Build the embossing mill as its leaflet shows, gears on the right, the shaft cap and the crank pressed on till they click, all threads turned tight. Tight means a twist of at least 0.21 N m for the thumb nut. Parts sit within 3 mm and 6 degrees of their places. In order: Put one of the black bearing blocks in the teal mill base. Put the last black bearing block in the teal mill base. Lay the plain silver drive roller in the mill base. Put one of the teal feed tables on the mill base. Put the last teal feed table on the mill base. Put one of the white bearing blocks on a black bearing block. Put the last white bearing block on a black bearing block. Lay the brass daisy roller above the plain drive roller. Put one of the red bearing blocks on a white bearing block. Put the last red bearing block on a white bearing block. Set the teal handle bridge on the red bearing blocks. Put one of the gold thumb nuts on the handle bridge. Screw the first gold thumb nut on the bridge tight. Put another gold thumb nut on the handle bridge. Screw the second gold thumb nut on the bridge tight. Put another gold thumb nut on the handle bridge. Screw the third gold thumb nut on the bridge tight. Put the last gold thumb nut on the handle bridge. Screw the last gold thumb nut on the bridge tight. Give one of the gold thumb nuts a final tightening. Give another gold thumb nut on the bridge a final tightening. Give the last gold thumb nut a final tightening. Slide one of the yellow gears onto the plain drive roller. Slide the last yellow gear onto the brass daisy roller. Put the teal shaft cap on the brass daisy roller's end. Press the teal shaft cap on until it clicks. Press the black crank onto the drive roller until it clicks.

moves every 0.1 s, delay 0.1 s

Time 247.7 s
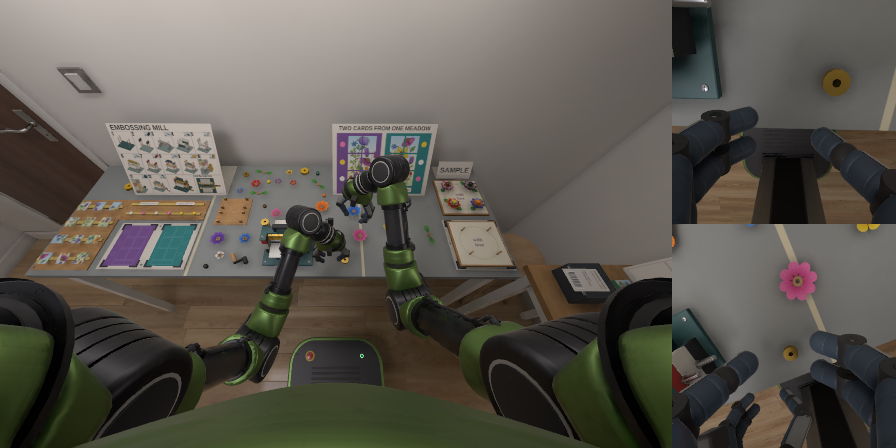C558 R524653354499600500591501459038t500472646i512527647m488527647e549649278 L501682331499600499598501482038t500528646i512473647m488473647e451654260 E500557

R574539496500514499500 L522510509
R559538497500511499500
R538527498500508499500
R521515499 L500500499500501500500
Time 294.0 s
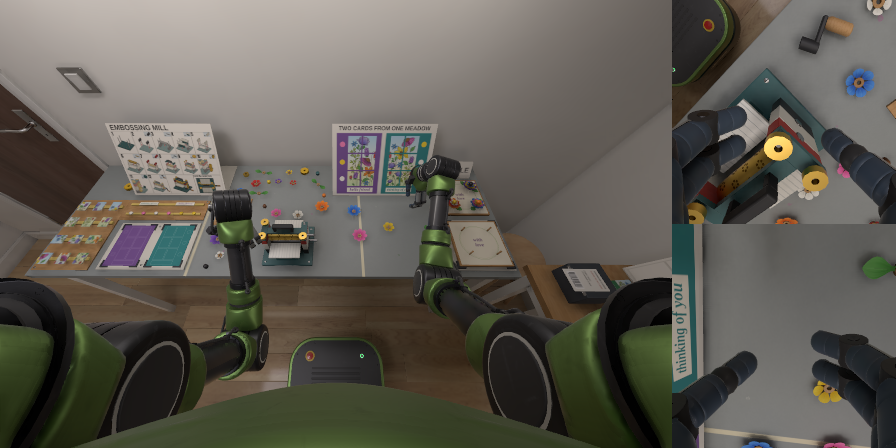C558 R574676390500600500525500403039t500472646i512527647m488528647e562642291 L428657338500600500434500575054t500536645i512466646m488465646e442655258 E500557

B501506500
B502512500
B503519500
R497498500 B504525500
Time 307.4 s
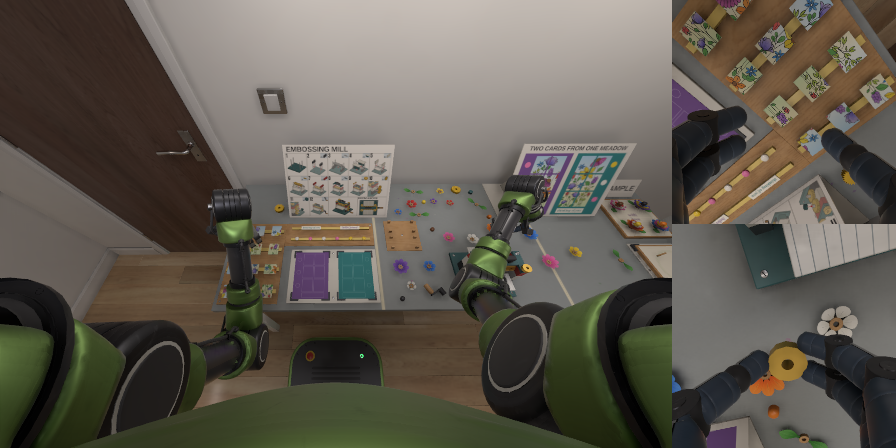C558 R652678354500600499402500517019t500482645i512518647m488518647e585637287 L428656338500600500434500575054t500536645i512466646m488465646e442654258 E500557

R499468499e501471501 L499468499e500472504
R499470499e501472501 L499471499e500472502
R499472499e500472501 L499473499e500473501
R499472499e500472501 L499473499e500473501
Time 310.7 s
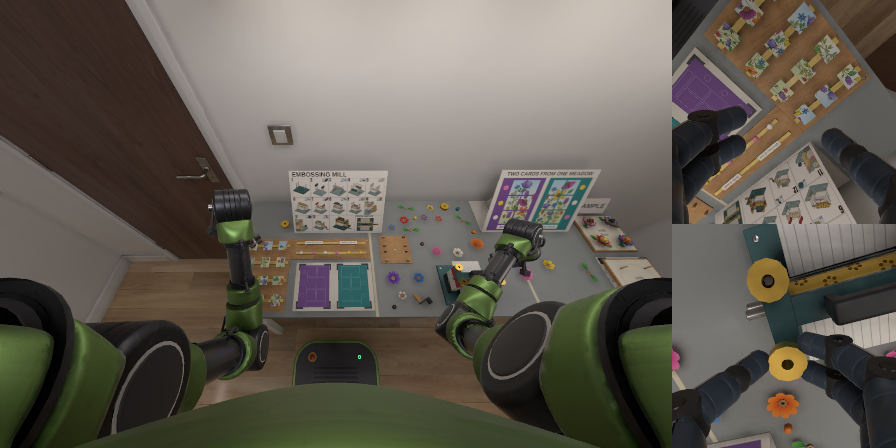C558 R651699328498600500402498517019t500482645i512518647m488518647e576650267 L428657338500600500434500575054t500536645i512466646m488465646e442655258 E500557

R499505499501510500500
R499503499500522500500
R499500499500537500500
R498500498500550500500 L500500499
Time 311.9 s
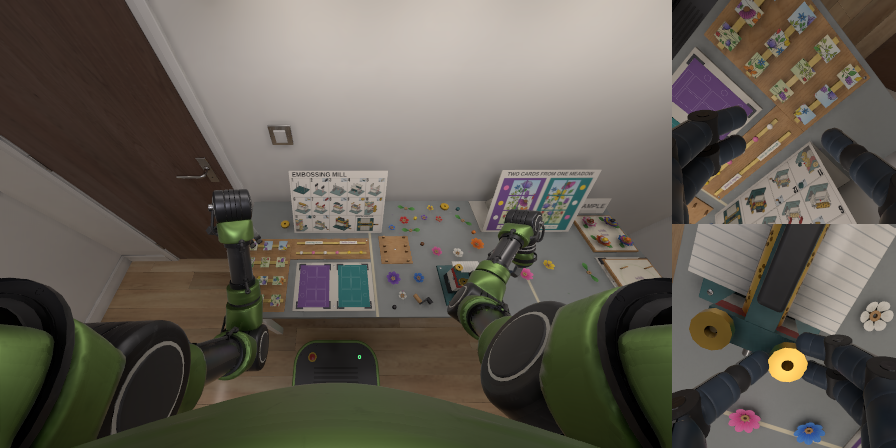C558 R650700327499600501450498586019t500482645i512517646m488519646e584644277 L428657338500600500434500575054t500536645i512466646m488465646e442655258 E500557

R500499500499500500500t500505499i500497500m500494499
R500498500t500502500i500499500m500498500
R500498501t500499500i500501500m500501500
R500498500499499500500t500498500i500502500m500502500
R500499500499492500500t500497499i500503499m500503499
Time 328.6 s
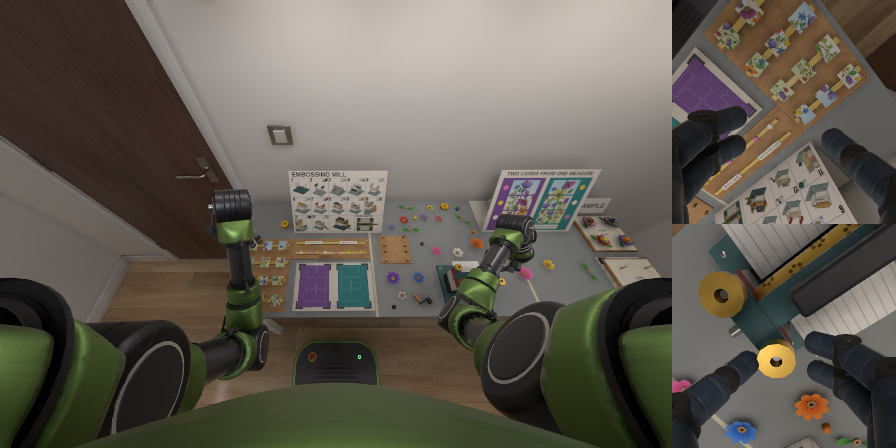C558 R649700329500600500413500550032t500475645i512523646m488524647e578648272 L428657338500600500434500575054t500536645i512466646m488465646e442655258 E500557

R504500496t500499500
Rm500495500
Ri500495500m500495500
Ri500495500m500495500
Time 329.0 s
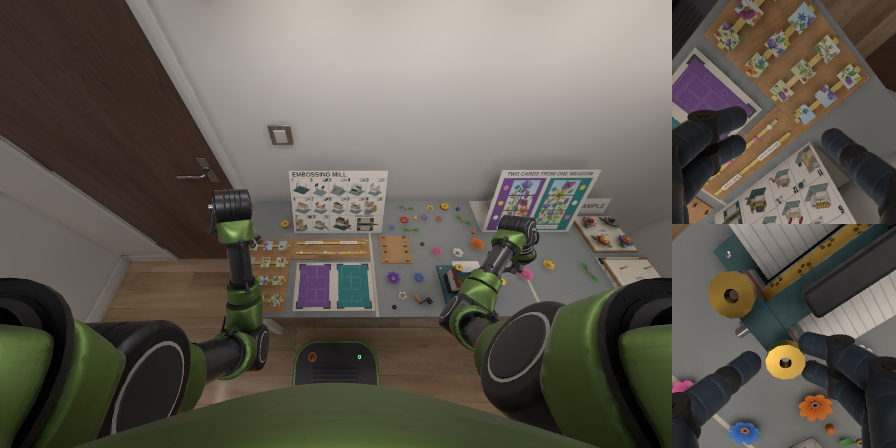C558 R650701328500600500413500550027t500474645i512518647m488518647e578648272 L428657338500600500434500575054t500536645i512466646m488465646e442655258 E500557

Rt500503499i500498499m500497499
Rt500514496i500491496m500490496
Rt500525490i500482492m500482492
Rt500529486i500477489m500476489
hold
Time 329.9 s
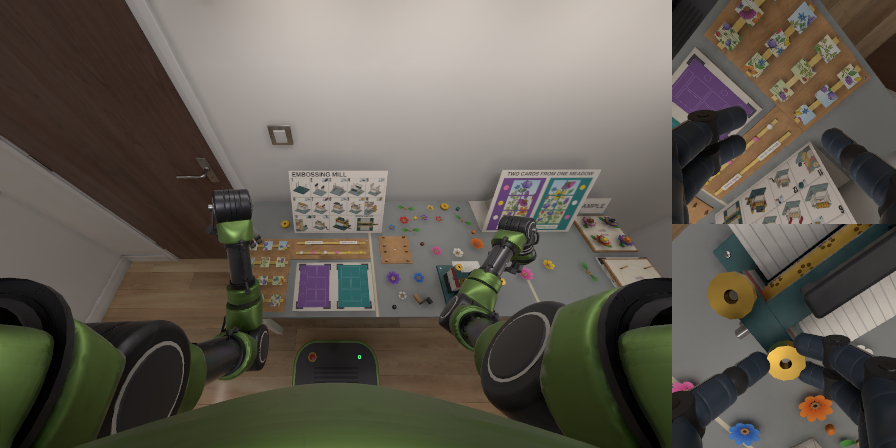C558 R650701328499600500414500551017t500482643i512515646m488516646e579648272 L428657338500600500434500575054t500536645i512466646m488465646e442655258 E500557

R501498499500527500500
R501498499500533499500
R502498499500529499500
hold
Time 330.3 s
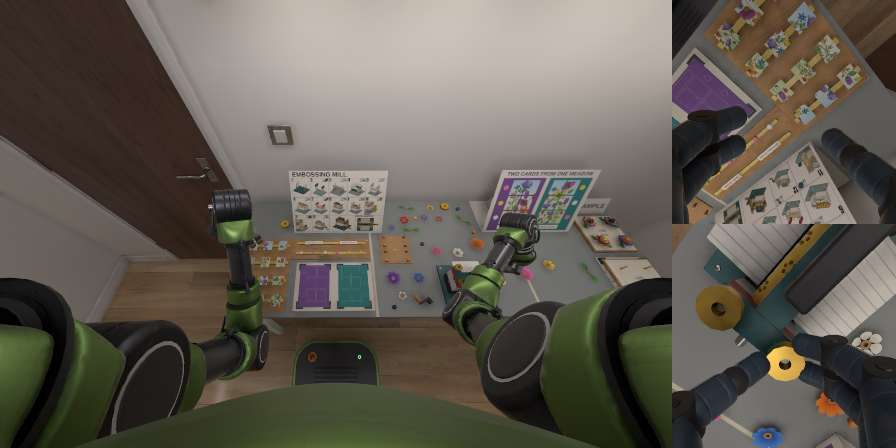C558 R650701328499600500434500575016t500482643i512514645m488516646e582645276 L428657338500600500434500575054t500536645i512466646m488465646e442655258 E500557

hold
hold
hold
R502498500500501500500
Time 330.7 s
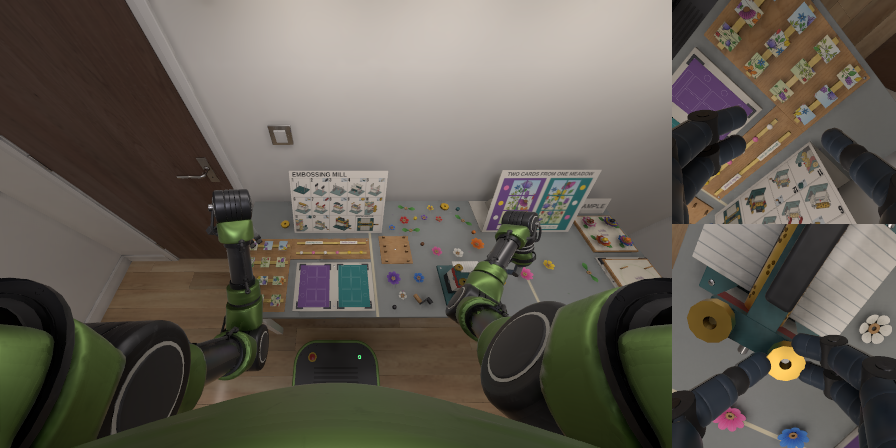C558 R650701328499600500439500579016t500482643i512514645m488516646e583645277 L428657338500600500434500575054t500536645i512466646m488465646e442655258 E500557

hold
hold
R502498500500509499500
R502498499500517499500
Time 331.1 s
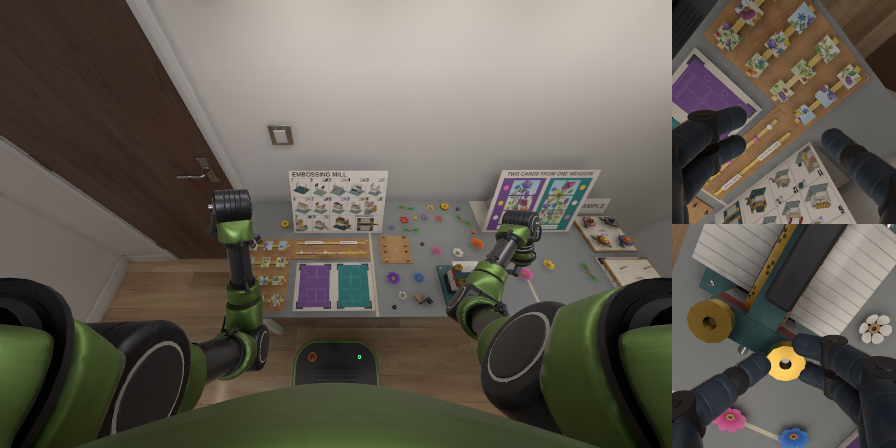C558 R650701328499600500443500582016t500482643i512514645m488516646e584644277 L428657338500600500434500575054t500536645i512466646m488465646e442655258 E500557

R502498499500524499500
R503498499500525500500
R503498499500519500500
hold
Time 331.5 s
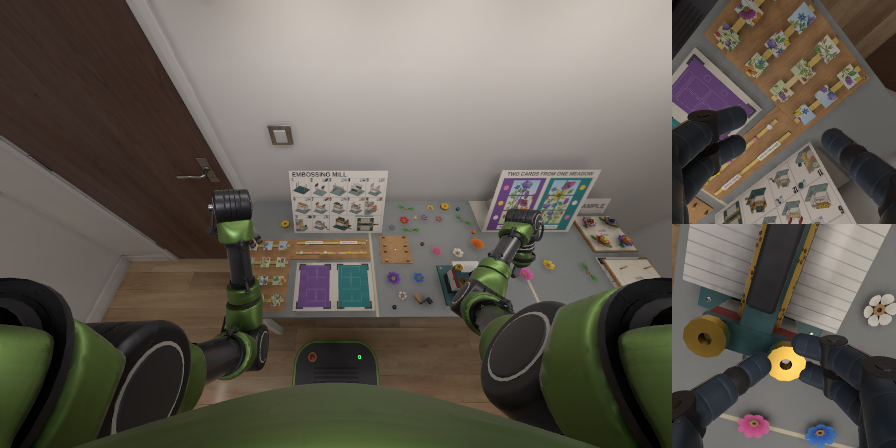C558 R650701328499600500462500593015t500483643i512514645m488516646e587642280 L428657338500600500434500575054t500536645i512466646m488465646e442655258 E500557

Rt500524488m500474487
R503498500500502499500
hold
hold
R501498499t500513495i500488495m500487495
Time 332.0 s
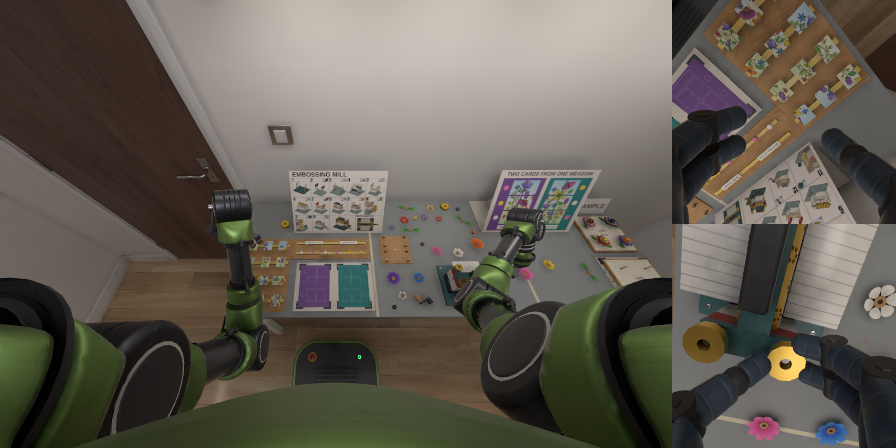C558 R650701328499600500465500594015t500482643i512514645m488516646e587641280 L428657338500600500434500575054t500536645i512466646m488465646e442655258 E500557

R500497499t500501500i500499500m500500501
Rt500499500i500501500m500501500
R500498499500499499500t500497500i500503500m500502500
R500499499500490500500m500501499
R500499499500479500500m500501499
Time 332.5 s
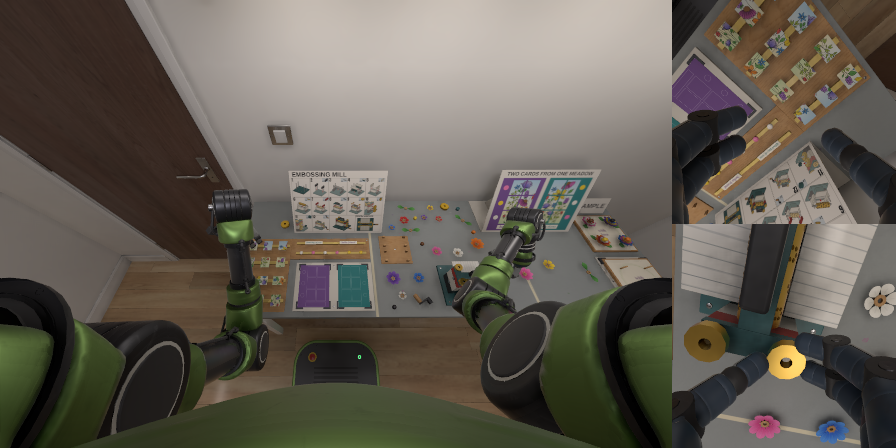C558 R650701328499600500465500594021t500480643i512517646m488519646e586642280 L428657338500600500434500575054t500536645i512466646m488465646e442655258 E500557

R500499499500464500500t500500499
R499499499500455500500t500503499
R499499498500454499500t500503500i500498499
R499499498500461499500t500494503i500501500m500498501
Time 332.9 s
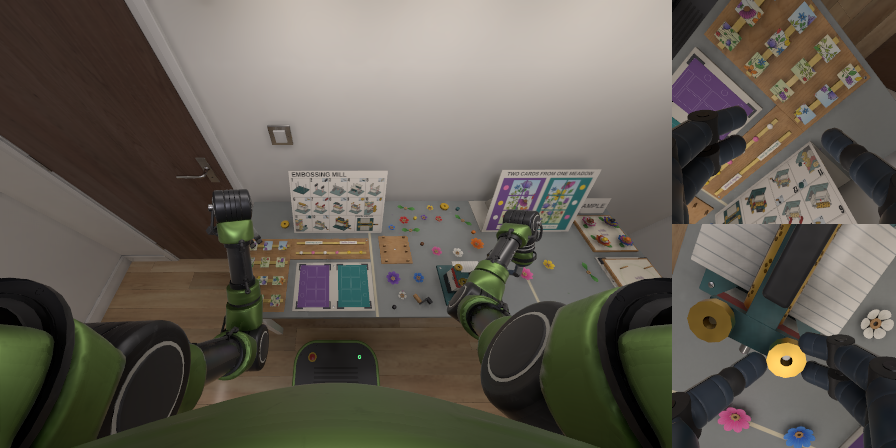C558 R650701328499600500431499573022t500480642i512519646m488519646e581646275 L428657338500600500434500575054t500536645i512466646m488465646e442655258 E500557

R500499499501475499500
R500499499501487500500m500497501
Rt500504499i500497499m500497499
Rt500519494i500487496m500488495
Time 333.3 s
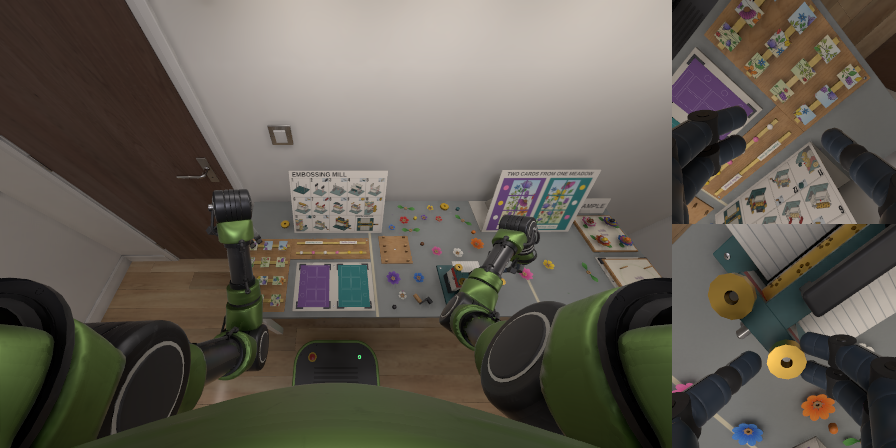C558 R650701328499600500414499550028t500474645i512520646m488518647e579648272 L428657338500600500434500575054t500536645i512466646m488465646e442655258 E500557

R499499499t500530487i500478492m500479491
Rt500528486i500477490m500477490
Rt500526486i500476490m500476489
hold
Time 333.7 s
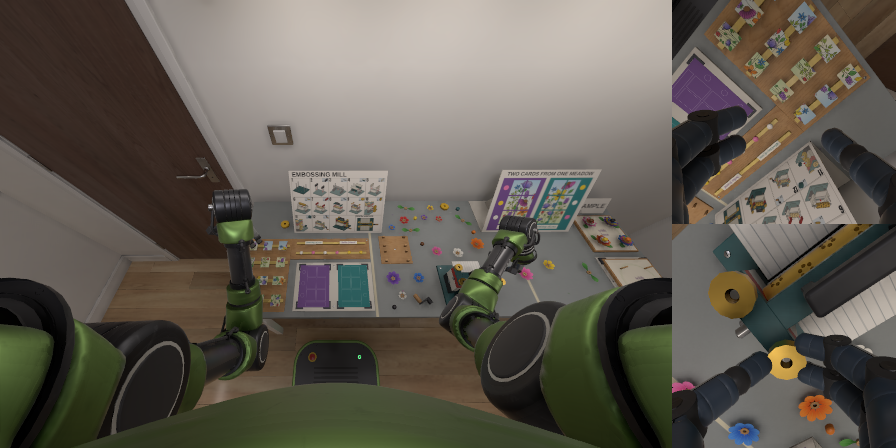C558 R650701328499600500413499550015t500483643i512516645m488515645e578648272 L428657338500600500434500575054t500536645i512466646m488465646e442655258 E500557

hold
R499498499500502499500i500477490
R500498499500511499500
R500498499500522499500
R500498499500531500500
R500498500499533500500
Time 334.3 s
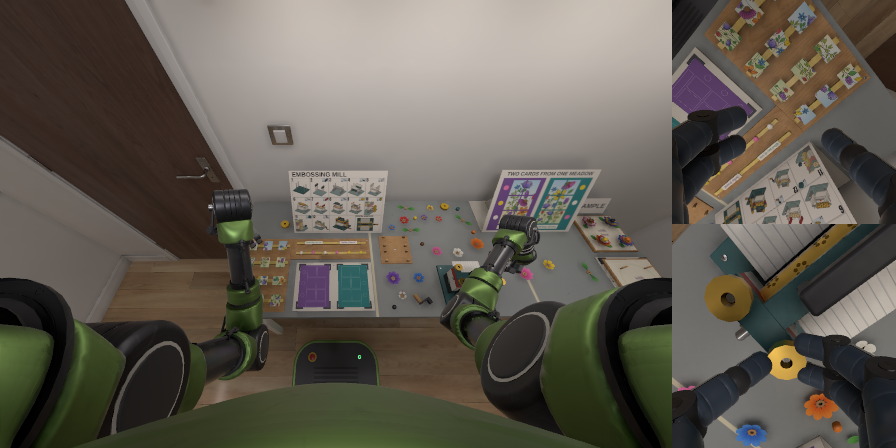C558 R650701328499600500421499561016t500483643i512516645m488516645e580647274 L428657338500600500434500575054t500536645i512466646m488465646e442655258 E500557

R501498500499525500500
hold
R501498500500506499500
hold
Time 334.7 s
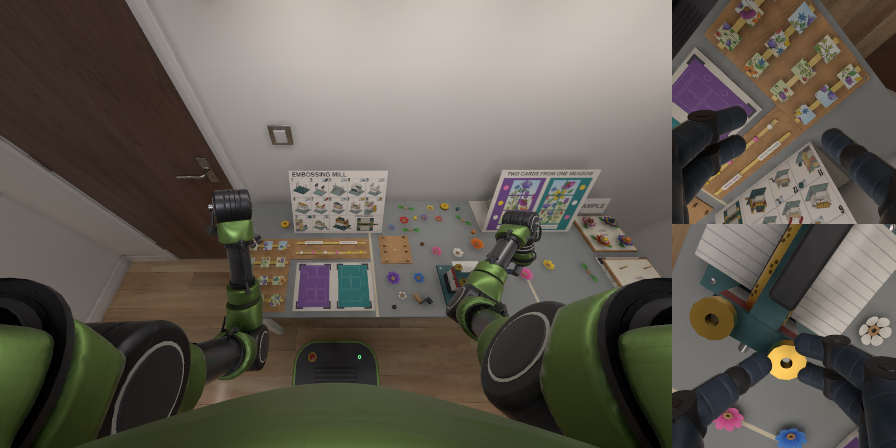C558 R650701328499600500439500579016t500483643i512516645m488516645e583644277 L428657338500600500434500575054t500536645i512466646m488465646e442655258 E500557

hold
hold
R501498500500510499500
R501498500500518499500
R501498500500524499500
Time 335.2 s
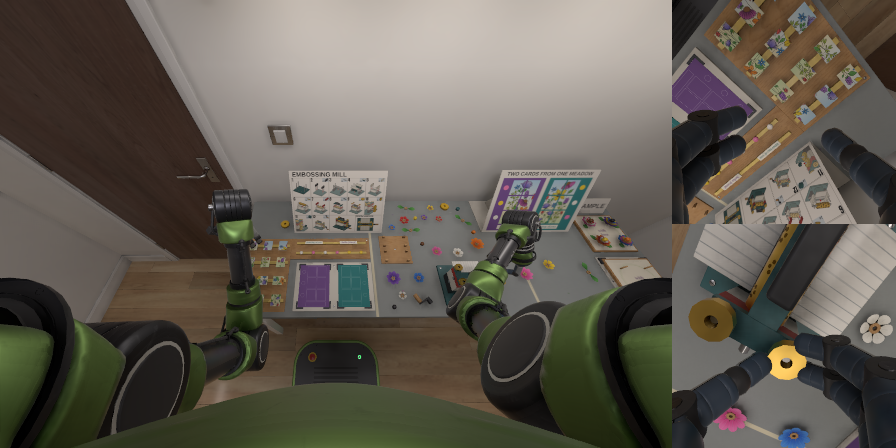C558 R650701328499600500442500582016t500483643i512516645m488516645e584644278 L428657338500600500434500575054t500536645i512466646m488465646e442655258 E500557

R502498500500525500500
R502498500500519500500
R502498500500512499500
hold
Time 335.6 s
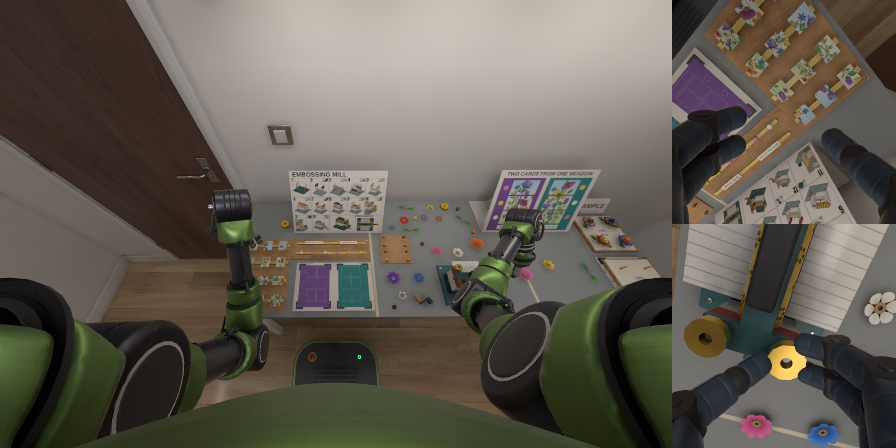C558 R650701328499600499462500593016t500483643i512516646m488516645e587642280 L428657338500600500434500575054t500536645i512466646m488465646e442655258 E500557

hold
hold
R500498499t500520491i500481492m500482493
R499498499t500507498i500493498m500494498
Rt500499500i500501500m500501500
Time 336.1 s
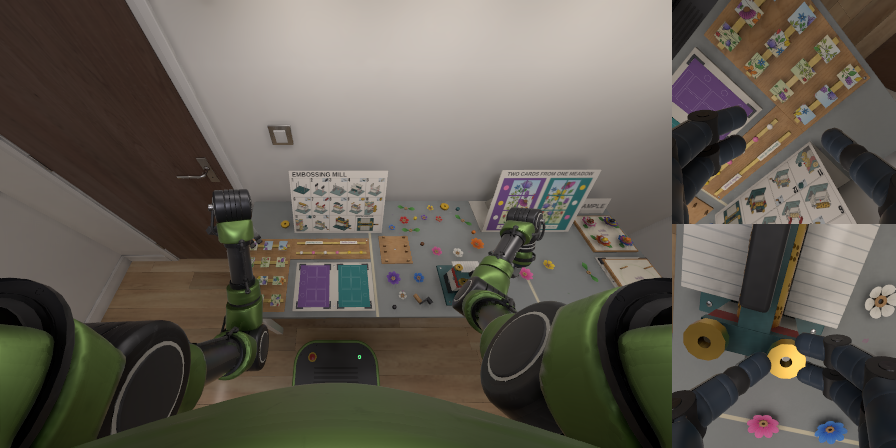C558 R650701328500600500464500593017t500482643i512516646m488516646e587642280 L428657338500600500434500575054t500536645i512466646m488465646e442655258 E500557

R499498498500500500500t500498500i500502500m500502500
R499499498500491500500t500498500i500502500m500502500
R499500498500479500500
R499500499500465500500
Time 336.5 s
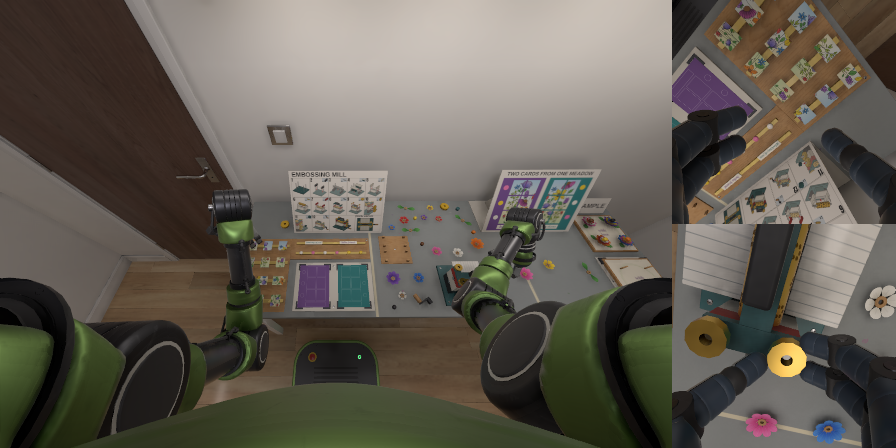C558 R650701328499600500457500590023t500479643i512520646m488518646e585643279 L428657338500600500434500575054t500536645i512466646m488465646e442655258 E500557

R499499499500455500500t500501499i500499499
R499499499500455500500
R499498499500461499500t500500502i500496500m500502501
R499499499501474499500t500501503
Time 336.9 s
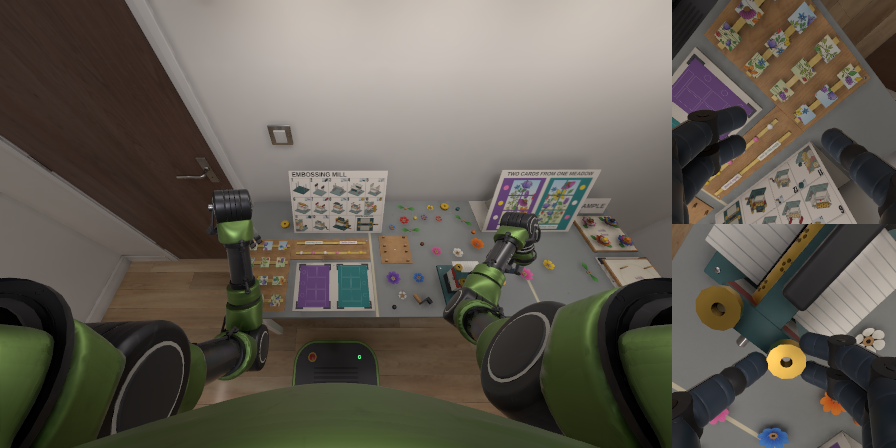C558 R650701328499600499420500560022t500480643i512519646m488519646e580647274 L428657338500600500434500575054t500536645i512466646m488465646e442655258 E500557

R499499499t500495503
Rt500502499i500498499m500496499
R500499499500499500500t500511495i500492496m500489496
Rt500516493i500488495m500486495
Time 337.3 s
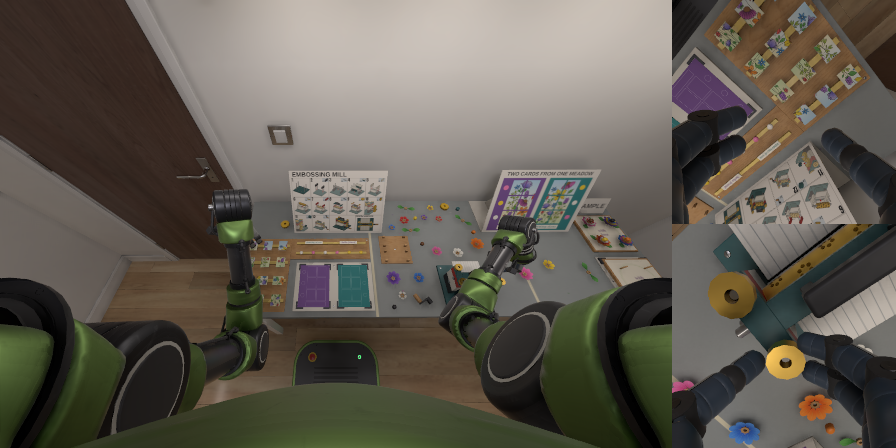C558 R650701328500600500413500550021t500480644i512517646m488518646e578648272 L428657338500600500434500575054t500536645i512466646m488465646e442655258 E500557

Rt500517493i500486495m500486495
Rt500519492i500484494m500484494
Rt500518492
Rt500519492i500483494m500483494
R500498499500502500500
R500498499500511500500t500520491i500482493m500482493
R500498499500522500500
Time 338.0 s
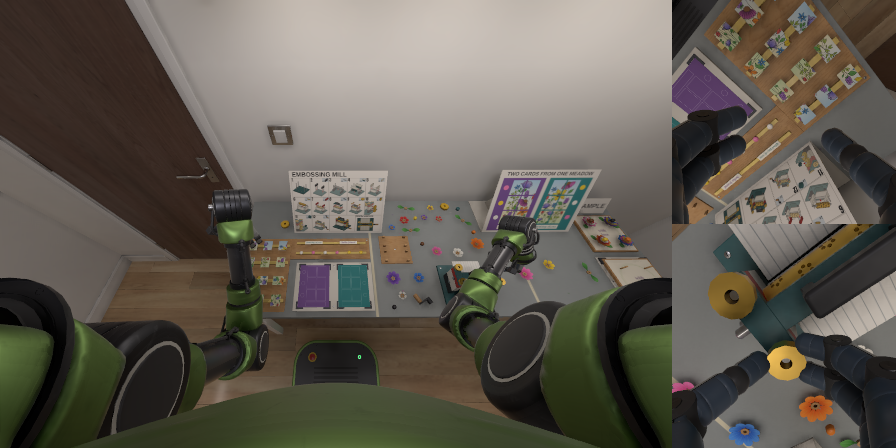C558 R650701328499600500414499551018t500482644i512516646m488517646e579648272 L428657338500600500434500575054t500536645i512466646m488465646e442655258 E500557

R500498500500530499500t500522490i500481492m500480492
R501498500500532499500t500525488i500479491m500477490
R502498500500524499500t500527486i500479490m500475488
R502498500
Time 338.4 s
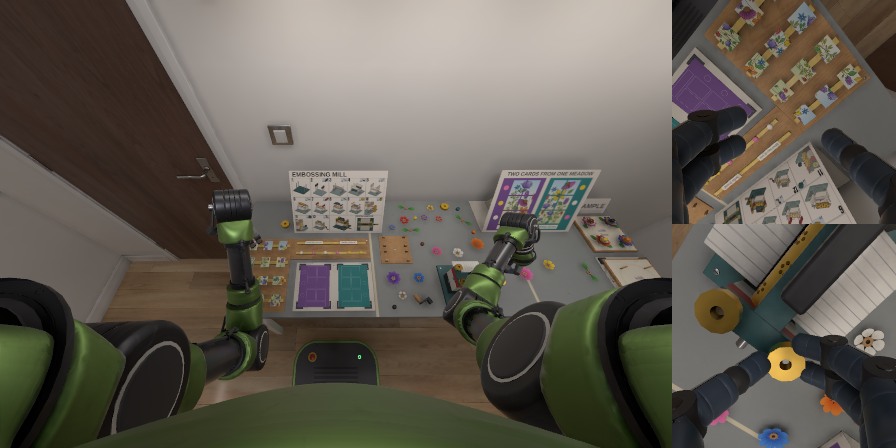C558 R650701328499600500436500577015t500483643i512514645m488517646e583645276 L428657338500600500434500575054t500536645i512466646m488465646e442655258 E500557

R502498500500506500500t500526487
hold
hold
hold
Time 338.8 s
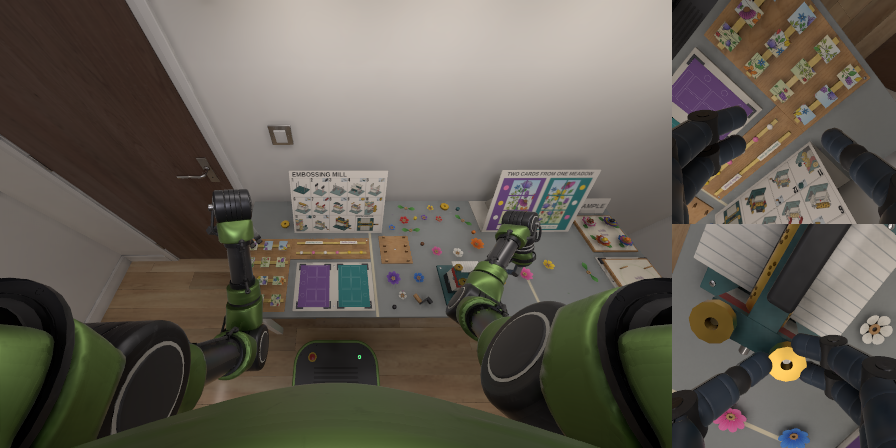C558 R650701328499600500439500579015t500483643i512514645m488517646e583645277 L428657338500600500434500575054t500536645i512466646m488465646e442655258 E500557

R502498501500509499500
R502498501500517499500
R502498501500524499500
R503498500500525499500
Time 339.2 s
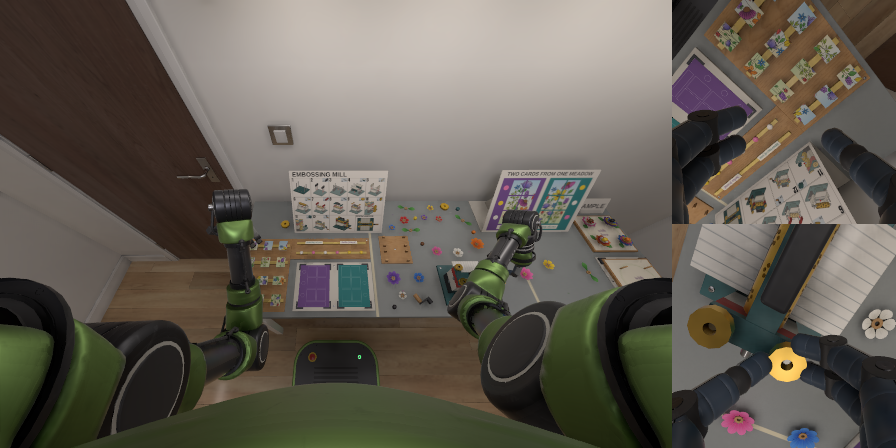C558 R650701328499600499450500587015t500483643i512513645m488517646e585643279 L428657338500600500434500575054t500536645i512466646m488465646e442655258 E500557

R503498501500519499500
hold
R504498501501506499500t500525487i500482491m500473487
hold
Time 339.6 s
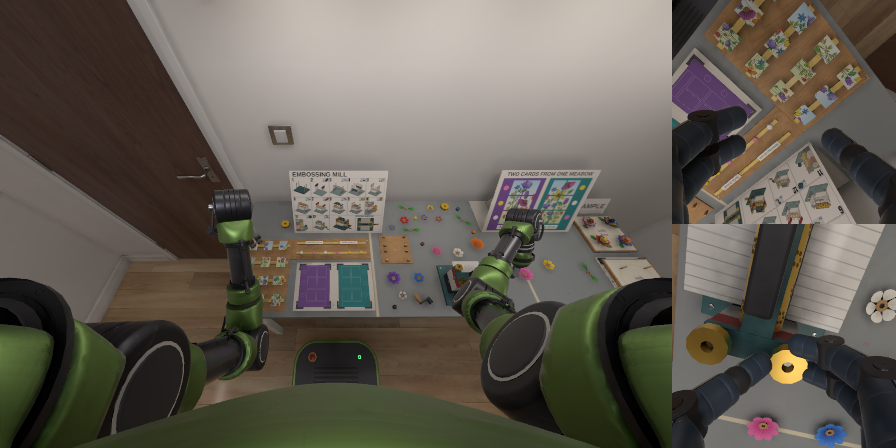C558 R650701328499600499464500593015t500483643i512511645m488518646e587642280 L428657339500600500434500575054t500536645i512466646m488465646e443655258 E500557

hold
Ri500484492m500472487
Rt500513495i500492497m500485495
R503498501t500499500i500500501m500499500
Rt500499500i500502500m500501500
R502498501t500498500i500503500m500502500
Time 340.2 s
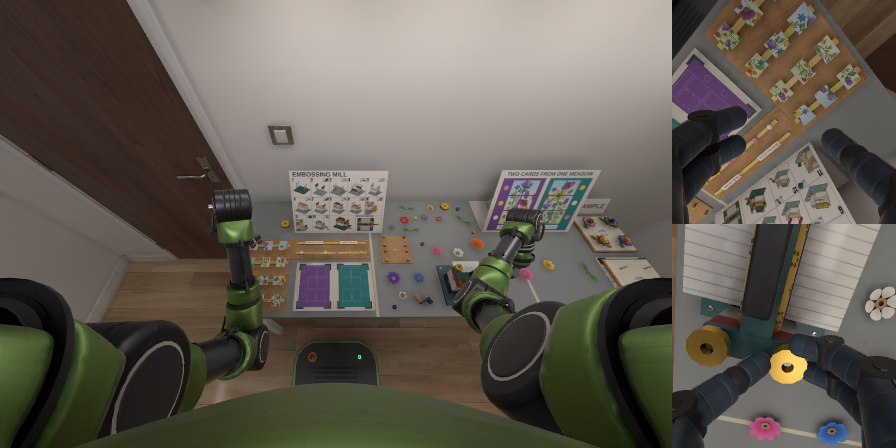C558 R650701328499600500465500594018t500481643i512512645m488520647e587642280 L428657339500600500434500575054t500536645i512466646m488465646e442655258 E500557

R503498501500495500500t500498500m500502500
R503498501500485500500
R502499500500471500500
R502499500501458499500i500501499
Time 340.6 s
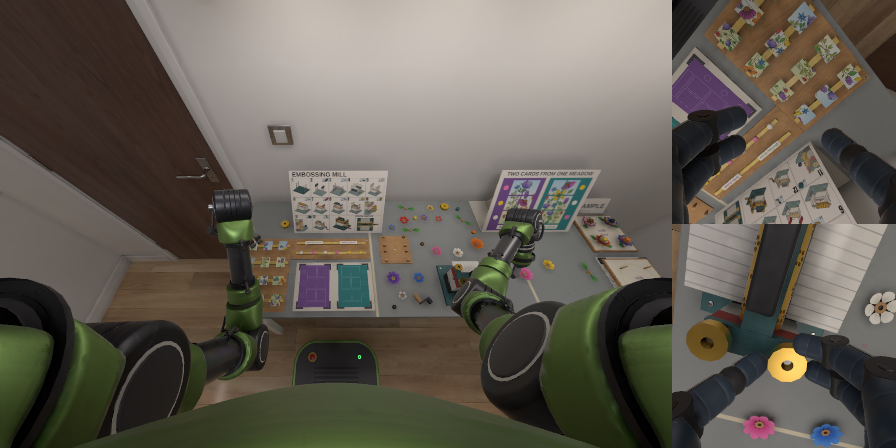C558 R650701328499600499453500588022t500479643i512515645m488522647e585643279 L428657338500600500434500575054t500536645i512466646m488465646e442655258 E500557

R501499500501453499500t500501500i500500499
R501499500501456499500t500502500
R500499499500468499500t500501502i500503501m500495500
R500499499500481500500t500496502
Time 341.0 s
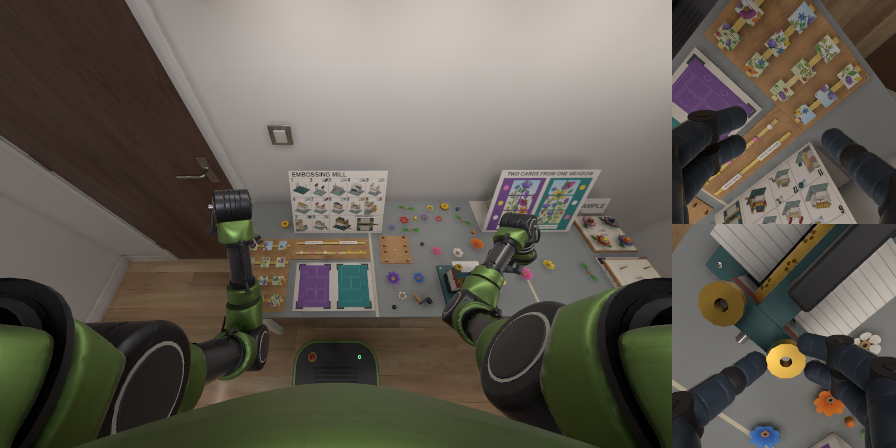C558 R650701328499600500417500556023t500480644i512518645m488521647e579647273 L428657338500600500434500575054t500536645i512466646m488465646e442655258 E500557

R499499499500492500500i500502501
Rt500499501m500499500
Rt500513496i500492498m500491497
Rt500526489i500482493m500482492
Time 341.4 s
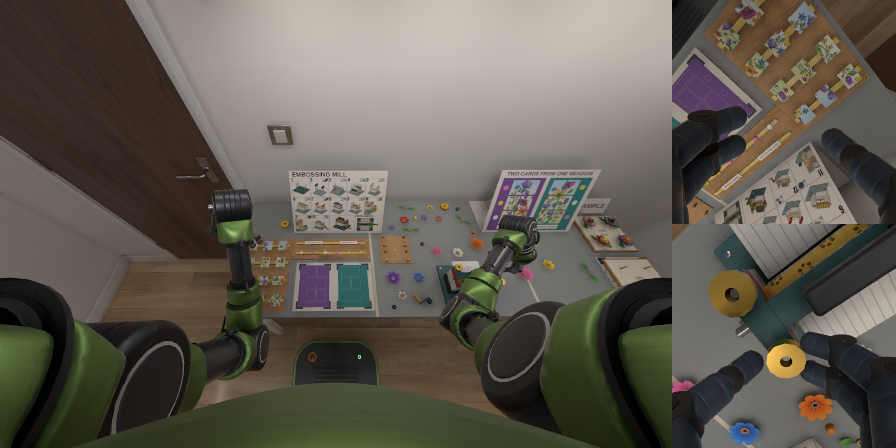C558 R650701328499600500413500550022t500479645i512519646m488518647e579648272 L428657338500600500434500575054t500536645i512466646m488465646e442655258 E500557

Rt500532482i500476489m500475488
Rt500525488i500481492m500479491
Ri500480492m500479491
Rt500527487i500478491m500476490
R499498498500506499500t500528485i500477490m500475489
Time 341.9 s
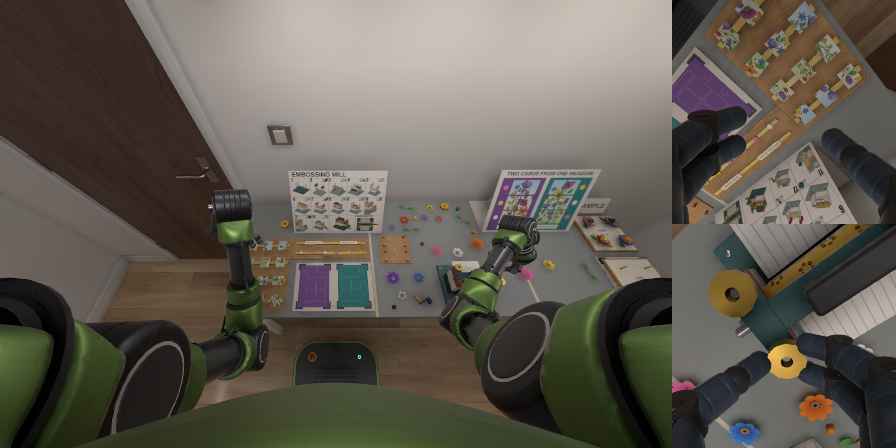C558 R650701328499600500413499550017t500482644i512517645m488516646e578648272 L428657338500600500434500575054t500536645i512466646m488465646e442655258 E500557

R499498499500517499500
R500498499500527500500
R500498499500533500500
R501498500500529500500
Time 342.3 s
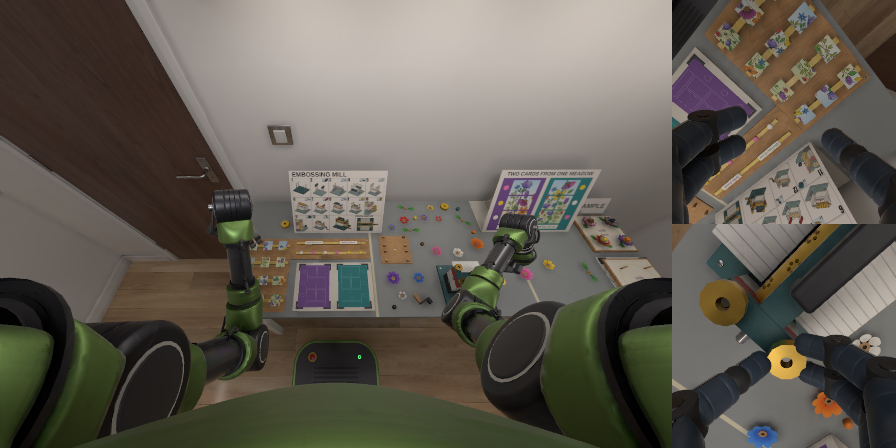C558 R650701328499600500428499569016t500483643i512515645m488517646e581646275 L428657338500600500434500575054t500536645i512466646m488465646e442655258 E500557

hold
hold
R501498501500503499500
hold
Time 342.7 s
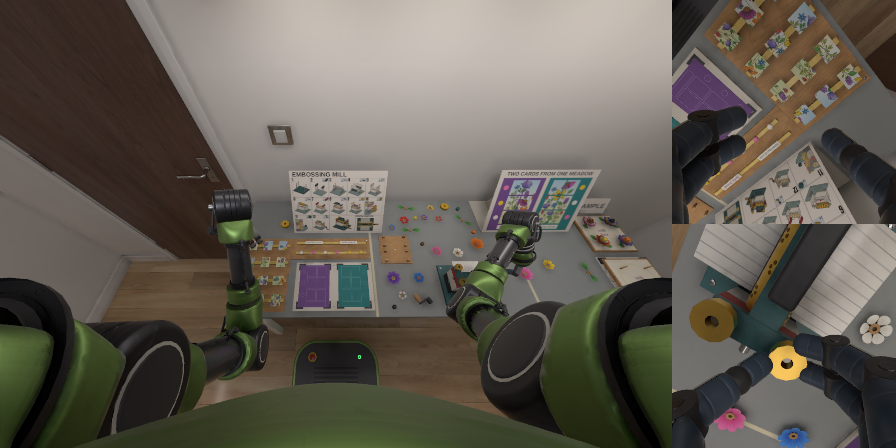C558 R650701328499600500439500579015t500484643i512515645m488517646e583645277 L428657338500600500434500575054t500536645i512466646m488465646e442655258 E500557

Rt500527487i500480491m500474488
R502498501500502500500
R502498501500509500500
R502498501500517500500
R503498501500524499500
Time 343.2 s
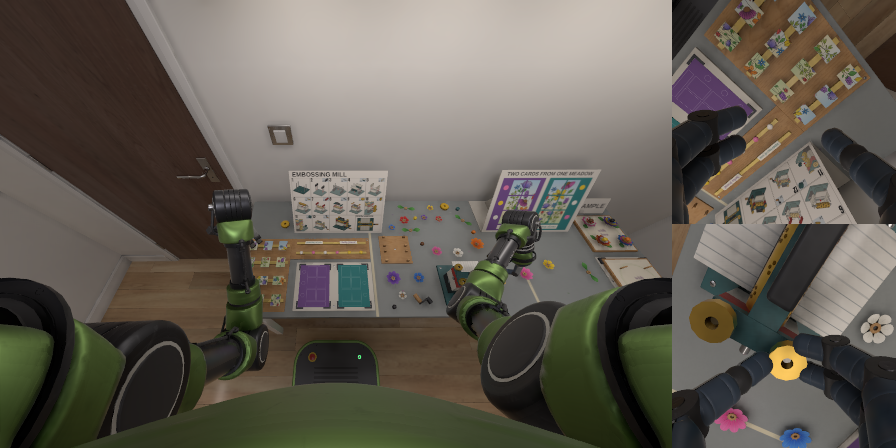C558 R650701328499600499443500582015t500484643i512515645m488517646e584644278 L428657339500600500434500575054t500536645i512466646m488465646e442655258 E500557

R503498501500525499500
R503498501500519499500
R504498501
hold
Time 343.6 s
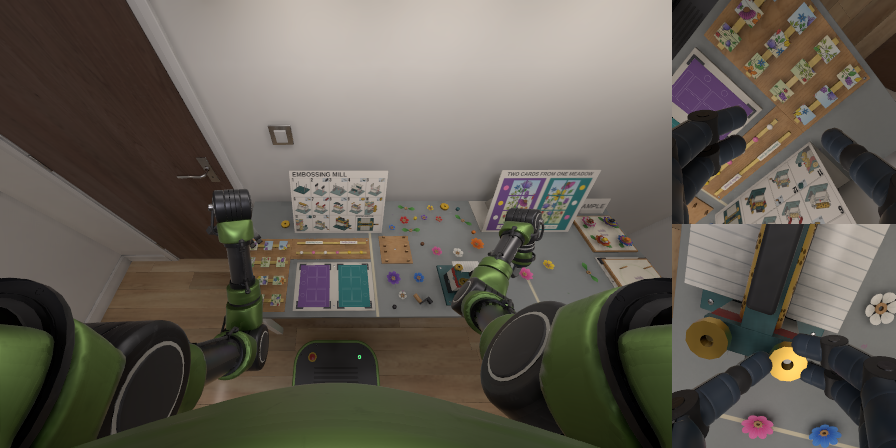C558 R650701328499600499463501593015t500483644i512514645m488517646e587642281 L428657339500600500434500575054t500536645i512466646m488465646e442655258 E500557

R504498501501503499500
hold
hold
Rt500527486i500482492m500473487
Rt500514494i500491496m500485494
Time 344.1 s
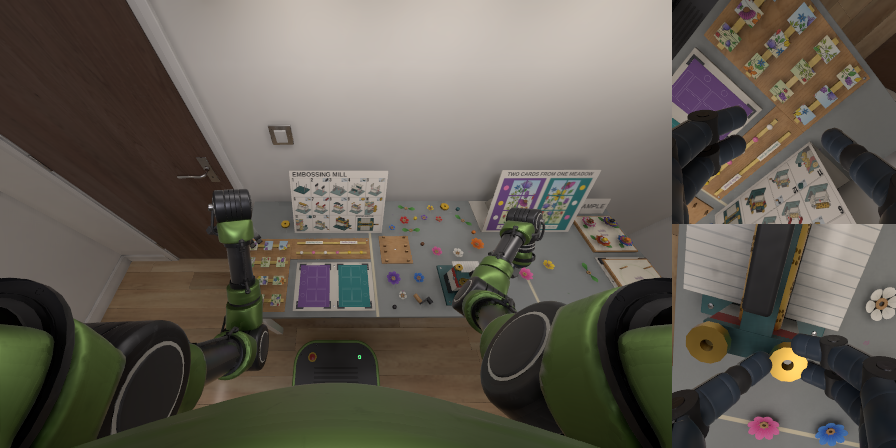C558 R650701328499600499464500593017t500482644i512514645m488518647e587642280 L428657339500600500434500575054t500536645i512466646m488465646e442655258 E500557

Rt500500501i500499500m500499500
Rt500498500i500501500m500501500
Rt500498500i500502500m500502500
Rt500497499i500503499m500503499
Ri500503500m500502500
R504499501m500502500
